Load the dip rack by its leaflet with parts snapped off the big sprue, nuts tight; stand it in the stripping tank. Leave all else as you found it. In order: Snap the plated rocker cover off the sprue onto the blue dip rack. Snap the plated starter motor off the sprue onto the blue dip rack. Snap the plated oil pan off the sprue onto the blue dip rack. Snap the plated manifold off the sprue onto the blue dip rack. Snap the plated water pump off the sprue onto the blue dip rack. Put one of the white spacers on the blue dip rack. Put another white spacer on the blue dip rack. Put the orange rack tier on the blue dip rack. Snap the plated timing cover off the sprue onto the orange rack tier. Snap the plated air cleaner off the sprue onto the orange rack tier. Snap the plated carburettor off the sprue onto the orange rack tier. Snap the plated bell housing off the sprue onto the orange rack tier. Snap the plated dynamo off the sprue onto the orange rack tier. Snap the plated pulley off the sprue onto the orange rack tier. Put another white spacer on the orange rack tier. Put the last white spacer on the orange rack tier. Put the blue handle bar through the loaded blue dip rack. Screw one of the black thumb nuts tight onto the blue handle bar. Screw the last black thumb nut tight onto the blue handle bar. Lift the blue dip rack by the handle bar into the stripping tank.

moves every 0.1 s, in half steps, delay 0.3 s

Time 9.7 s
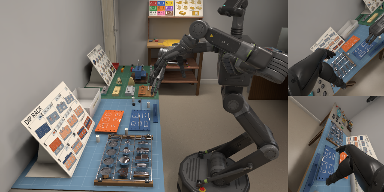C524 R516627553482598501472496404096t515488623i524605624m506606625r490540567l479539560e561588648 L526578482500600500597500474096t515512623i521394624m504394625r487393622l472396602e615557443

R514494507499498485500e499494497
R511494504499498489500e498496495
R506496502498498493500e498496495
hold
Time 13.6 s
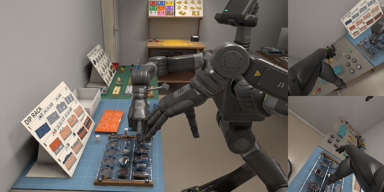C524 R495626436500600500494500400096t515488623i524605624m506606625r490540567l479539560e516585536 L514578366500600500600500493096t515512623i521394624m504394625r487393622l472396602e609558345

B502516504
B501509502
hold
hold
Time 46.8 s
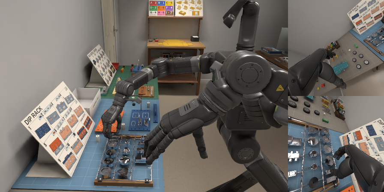C524 R462650472500600500441500419037t515521624i523572625m506573625r490540566l478539559e521593556 L514578349500600500600500496096t515512623i521394624m504394625r487393622l472396602e610558331

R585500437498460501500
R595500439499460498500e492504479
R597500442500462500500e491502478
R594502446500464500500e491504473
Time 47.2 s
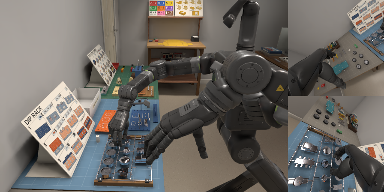C524 R474651459500600500465500406037t515521624i523572625m506573625r490540566l478539559e519595551 L514578349500600500600500496096t515512623i521394624m504394625r487393622l472396602e610558331

R578510456500470500500e494512474
R551522471499482498500e497516479
R527532487499490498500
R510538497
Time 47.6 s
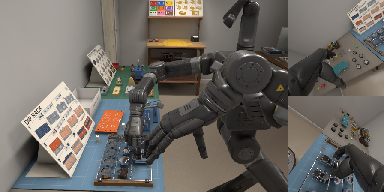C524 R493651448499600500490500401037t515521624i523572625m506573625r490540566l478539559e518596547 L515578349500600500600500496096t515512623i521394624m504394625r487393622l472396602e610558331

R501534502
R498526501
R498514501
R501506502
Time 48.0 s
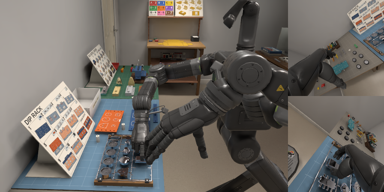C524 R498657445500600500496500400037t515521624i523572625m506573625r490540566l478539559e518599544 L515578349500600500600500496096t515512623i521394624m504394625r487393622l472396602e610558331

R501500502
hold
hold
Rt500505500i500495500m500495500
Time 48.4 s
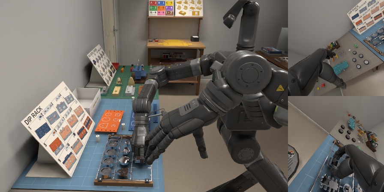C524 R498660445500600500496500400037t515521624i523572625m506573625r490540566l478539559e518602543 L515578349500600500600500496096t515512623i521394624m504394625r487393622l472396602e609558331

hold
Rm500495500
Rt500503500i500495500m500495500
Rt500503500m500495500
Rt500500501i500498500m500498500
Rt501510498i500496499m500496498r500500499
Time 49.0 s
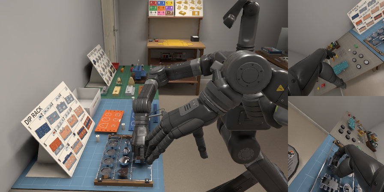C524 R498660445500600500496500400028t515525624i523568625m506568625r490540566l478539559e518602543 L515578349500600500600500496096t515512623i521394624m504394625r487393622l472396602e610558331

Rt502522494i499490497m500491496r500500497l501501498
Rt503530488i498486495m499486494
Ri498486495r500500497l501501497
Rt503530489i498483495m499484494r500500497
Rt503529489r500500497l500500498
